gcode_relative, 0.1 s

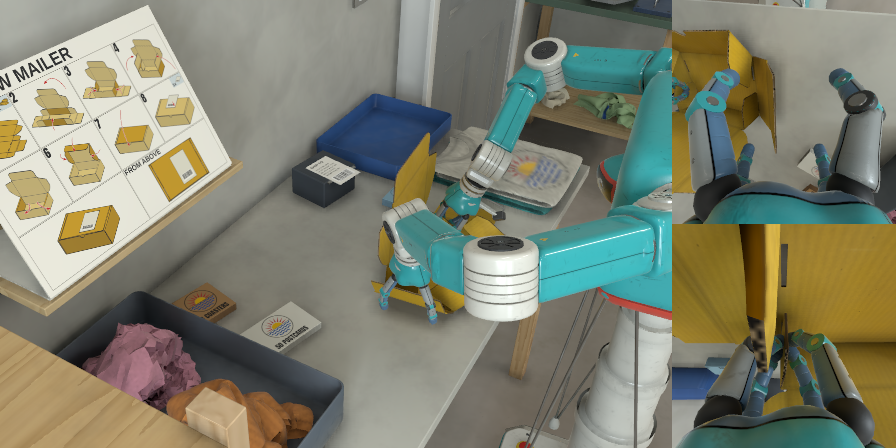R 470 -90 840, 39 2 -92, 64 71 29, 0, tips 0 -5 123, 9 0 122, 0 7 122, -8 0 122. L 416 262 943, -1 -34 -94, -72 65 -23, 118, tips 0 66 123, 65 0 123, 0 -65 123, -66 0 123. Base. Camera 115 1286 1868, 33 -73 -59, -91 -42 1

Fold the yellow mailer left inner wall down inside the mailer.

T2 G91 G1 X-11.6 Y10.5 Z-12.3 A0.8 B-1.8 C0.7 S118.0
